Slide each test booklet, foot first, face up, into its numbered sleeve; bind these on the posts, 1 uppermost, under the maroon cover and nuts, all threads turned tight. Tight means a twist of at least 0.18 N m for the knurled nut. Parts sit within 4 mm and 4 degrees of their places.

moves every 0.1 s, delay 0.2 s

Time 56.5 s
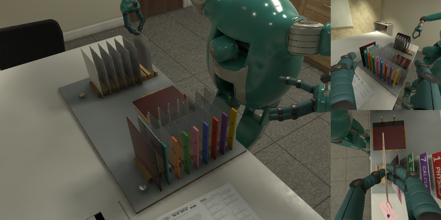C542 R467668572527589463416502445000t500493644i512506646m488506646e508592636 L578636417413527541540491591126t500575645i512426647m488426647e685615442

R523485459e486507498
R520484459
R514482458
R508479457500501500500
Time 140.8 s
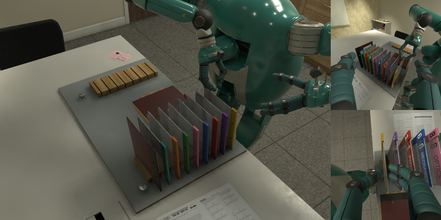C542 R543669473522588457413498451011t500485645i512514647m488514647e469609538 L573636424416531544544492589126t500575645i512426647m488426647e684614440

R463494519492499493500 L465501541494509496500
R457498522490499493500 L465501542494508495500
R454500523489500492500 L465501542494508495500
R455501523489500492500e506510579 L465501541495508496500
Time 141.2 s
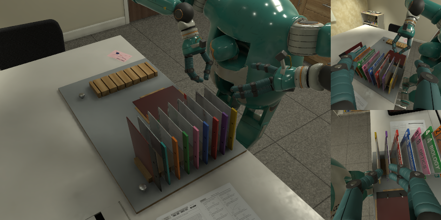C542 R529665480530581449413500450011t500485645i512514647m488514647e462611560 L558637441424540551555497584126t500575645i512426647m488426647e676609431

R457504520489500492500 L466501541495509496500
R460507515489499492500 L466501541495509496500
R467516506489499491500 L465502541495508496500e438484476
R475524497488499491500 L465501541494508495500e434478483
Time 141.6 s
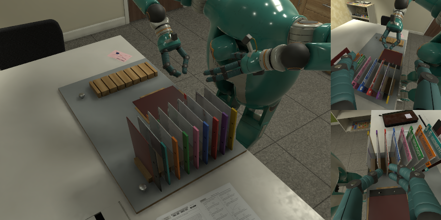C542 R510666489539567437414502450011t500485645i512514647m488514647e463617594 L543638460435550557565499576126t500575645i512426647m488426647e658604417

R484533487487499490500 L466501541494508495500e431475492
R490539480486500490500 L465502541494508495500e429474500
R493542477485500490500 L465502541494508496500e430476508
R494541477486500490500 L466502541495508496500e433479514
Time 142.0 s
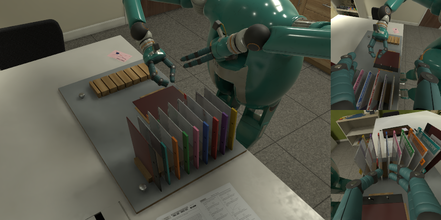C542 R500677486549547427415506448011t500485645i512514647m488514647e464630602 L528639478446560559574500567126t500575645i512426647m488426647e629595409

R495538480487500491500e508542495 L469502538495507496500e441483519
R495530483489500493500e523557488 L474500533495506497500e451487520
R497523487493500496500 L482501522497505498500e467493515
R499519494496501497500 L489504512499503498500
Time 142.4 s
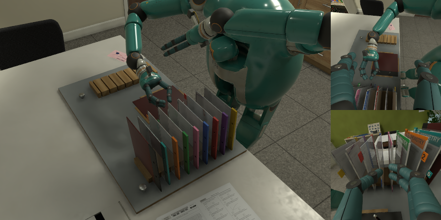C542 R497693476554524419416507446011t500485645i512514647m488514647e466658597 L514639495457568559582501558126t500575645i512426647m488426647e599586415

R498504495497500499500e508515497 L495499506
R500502498e506510498 L498499502500500500500
hold
hold
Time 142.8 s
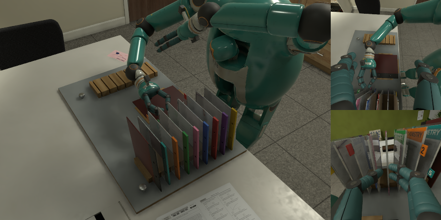C542 R496699473555517418417508445012t500485645i512514647m488514647e474675594 L509640500461570559584500555126t500575645i512426647m488426647e589584420

hold
R501502498
R502504495
R504506490
R507506486
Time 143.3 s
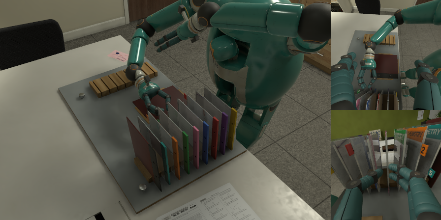C542 R497700473555517418417508445012t500485645i512514647m488514647e475676594 L509640500461570560584500555126t500575645i512426647m488426647e588584420

R509505484
R510504484t500503500i500496500m500496500
R508503488t500504500i500495500m500495500
R505501492t500504500i500495500m500495500
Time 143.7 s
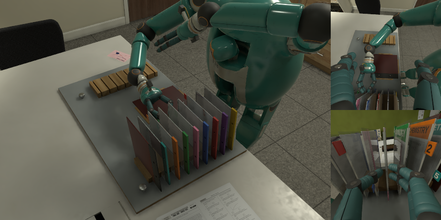C542 R500702468555517419417508445012t500485645i512514647m488514647e475679588 L509640500461570560584500555126t500575645i512426647m488426647e588584420

Rt500504500i500495500m500495500
Rt500499500i500495500m500500499
Rt500506498i500496498m500495498
Rt500517492i500488494m500487494
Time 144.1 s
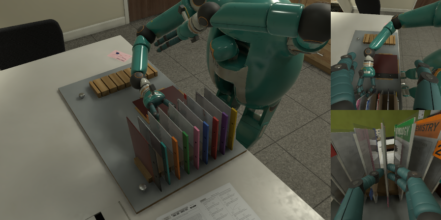C542 R502703464555517418417508445004t500488646i512510647m488510647e476680585 L509640500461570559584500555126t500575645i512426647m488426647e589584420

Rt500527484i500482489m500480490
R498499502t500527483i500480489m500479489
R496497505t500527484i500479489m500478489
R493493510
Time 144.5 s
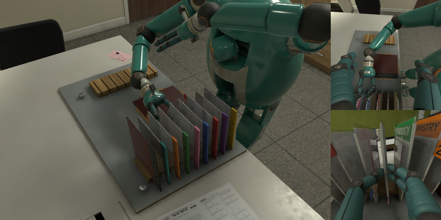C542 R502703464555517418417508445001t500490645i512508646m488508646e476680585 L509640500461570560584500555126t500575645i512426647m488426647e588584420

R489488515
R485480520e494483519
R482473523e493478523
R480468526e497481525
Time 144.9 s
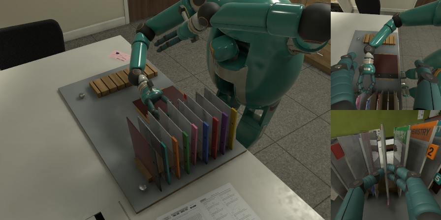C542 R499700468555517418417508445000t500491645i512508646m488508646e475678589 L509640500461570560584500555126t500575645i512426647m488426647e588584420

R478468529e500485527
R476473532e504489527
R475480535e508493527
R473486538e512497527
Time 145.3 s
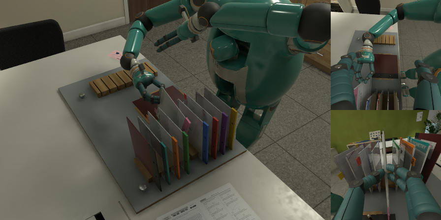C542 R490687479555517418417508446000t500491645i512508646m488508646e473669600 L509640500461570560584500555126t500575645i512426647m488426647e588584420

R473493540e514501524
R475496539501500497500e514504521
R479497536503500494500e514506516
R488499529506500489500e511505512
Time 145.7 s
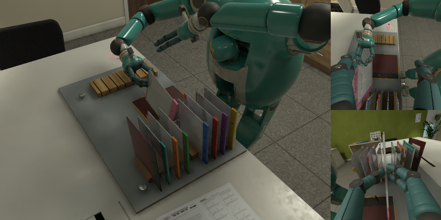C542 R479681496555518418417508445000t500491645i512508646m488508646e478667612 L509640500461570560584500555126t500575645i512426647m488426647e589584420

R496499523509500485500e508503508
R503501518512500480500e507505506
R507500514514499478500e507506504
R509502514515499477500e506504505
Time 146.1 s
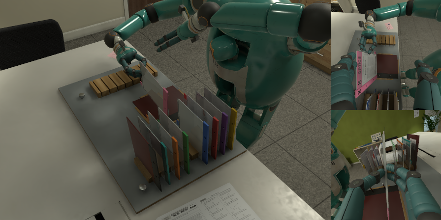C542 R473680510557517420419526447000t500491645i512508646m488508646e482668618 L509640500461570560584500555126t500575645i512426647m488426647e588584420

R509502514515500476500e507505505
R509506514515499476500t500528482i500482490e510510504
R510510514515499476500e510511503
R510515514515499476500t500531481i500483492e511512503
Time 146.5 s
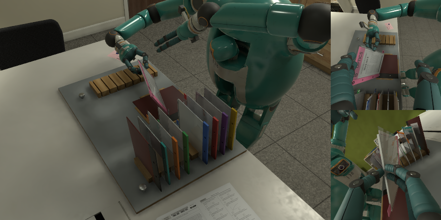C542 R476680517562514423434562458002t500488646i512506645m488509647e486670621 L509640500461570560584500555126t500575645i512426647m488426647e588584420

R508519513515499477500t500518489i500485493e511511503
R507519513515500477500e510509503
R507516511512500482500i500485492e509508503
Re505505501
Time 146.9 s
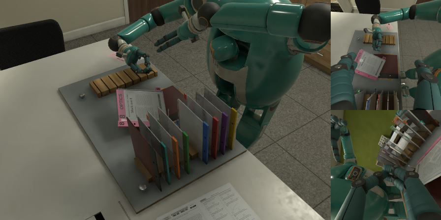C542 R480686523567508426461589475000t500499641i512501643m488501644e491675623 L509640500461570560584500555126t500575645i512426647m488426647e589584420

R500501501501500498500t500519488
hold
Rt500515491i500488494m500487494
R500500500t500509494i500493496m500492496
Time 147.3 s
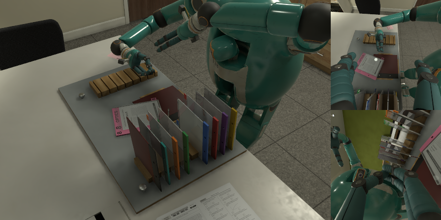C542 R482690526567505426477596485000t500499641i512500643m488501644e493677623 L509640500461570559584500555126t500575645i512426647m488426647e589584420

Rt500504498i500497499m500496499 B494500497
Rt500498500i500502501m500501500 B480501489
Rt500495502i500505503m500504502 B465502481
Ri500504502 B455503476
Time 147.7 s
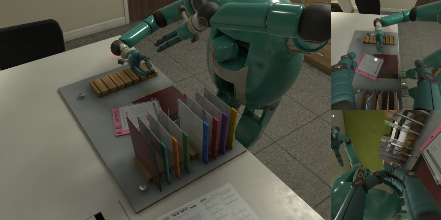C542 R482691526567504426477596485000t500497642i512501644m488502644e494677624 L509640501462570560584500554126t500575645i512426647m488426647e589584420

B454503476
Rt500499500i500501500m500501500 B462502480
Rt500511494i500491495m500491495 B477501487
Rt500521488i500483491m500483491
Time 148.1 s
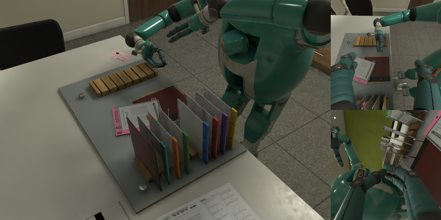C542 R497690545562504422476596486000t500493644i512505646m488505646e514677640 L523640517465570562587500549126t500575645i512426647m488426647e596584431

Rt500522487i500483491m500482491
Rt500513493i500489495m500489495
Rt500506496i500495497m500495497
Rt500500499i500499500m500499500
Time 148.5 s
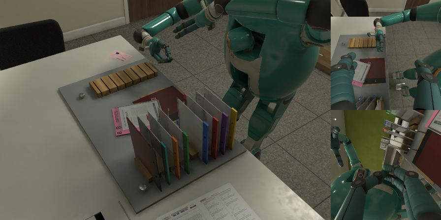C542 R502690550560505420476596487000t500498641i512502644m488501644e522677646 L526640522467570563588500547126t500575645i512426647m488426647e598584435

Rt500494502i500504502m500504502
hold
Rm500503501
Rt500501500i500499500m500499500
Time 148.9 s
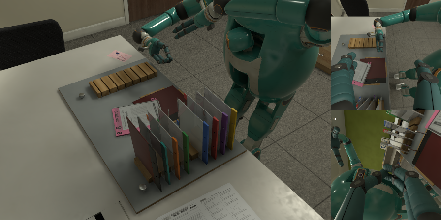C542 R501690550561504421476596487000t500495642i512503645m488503645e521677646 L526640522467570563588500547126t500575645i512426647m488426647e598584434

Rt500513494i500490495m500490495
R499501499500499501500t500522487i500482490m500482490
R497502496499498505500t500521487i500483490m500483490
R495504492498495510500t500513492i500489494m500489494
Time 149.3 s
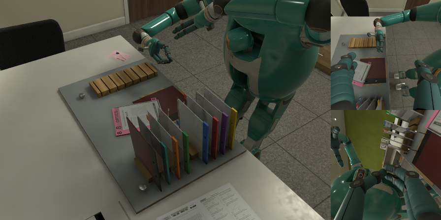C542 R501690550561504421476596487000t500495643i512504645m488504646e521677646 L526640522467570563588500547126t500575645i512426647m488426647e598584434

R491507487497492516500t500505497i500495497m500495497
R488508483495489522500t500499500i500499500m500499500
R486510479495487527500t500494503i500504502m500504502
R485511477495486530500
